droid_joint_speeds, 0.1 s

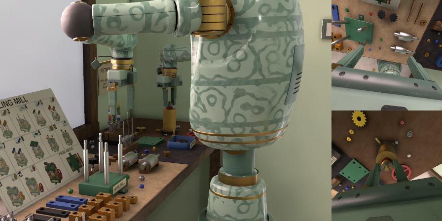R joints 30 63 -33 88 99 -104 -110, 419 -478 135, -1 0 -100, -41 -91 1, 34. L joints 91 35 -102 124 109 -96 120, 346 118 220, 1 1 -100, 2 -100 -1, 110. Torso joints 412. Base. Camera -320 1424 491, 36 -91 -19, -93 -37 1

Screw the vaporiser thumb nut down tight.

[-0.04, -0.03, 0.08, -0.02, 0.01, -0.05, -2.10, 0.69, 0.00, 0.00, 0.00, 0.01, 0.00, 0.00, 0.01, 0.00, 0.000, 0.000, 0.000, 0.00]
